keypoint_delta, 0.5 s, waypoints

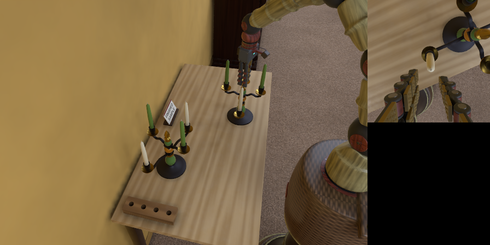R 247 794 1081, 0 100 1, 61 0 79, 31. Base. Camera 1177, -4 70 71, 100 5 0

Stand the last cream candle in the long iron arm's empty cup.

R547442416475500465524501531 B500500500
